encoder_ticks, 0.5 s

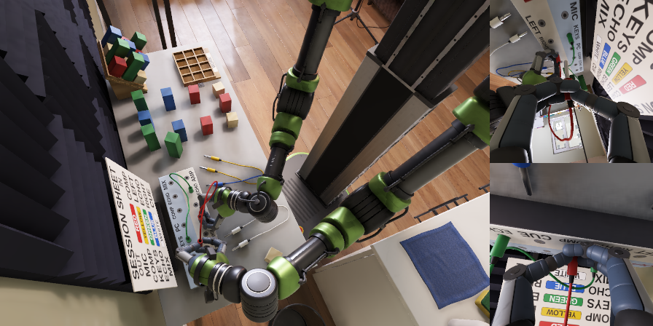R joints -36 12 71 -64 -94 -34, 588 -71 834, 66 -21 -72, 11 98 -19, 0, tips 0 -7 127, 12 -2 126, -12 14 133. L joints -2 25 81 58 -69 158, 648 27 998, -10 -66 -75, 83 -47 29, 0, tips 0 7 126, 12 2 128, -12 -14 132. Torso joints 673. Base. Camera 679 177 1747, -32 -32 -89, -80 60 7
1640,2190,2860,1324,983,1661,0,0,-7,127,12,-2,126,-12,14,133,2031,2329,2966,2707,1264,3846,0,0,7,126,12,2,128,-12,-14,132,673,0,0,2048

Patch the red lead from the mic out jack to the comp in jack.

1641,2192,2859,1324,983,1653,0,0,3,120,12,-6,124,-12,1,126,2031,2330,2965,2707,1264,3847,0,0,0,122,12,6,126,-12,-3,127,673,0,0,2048
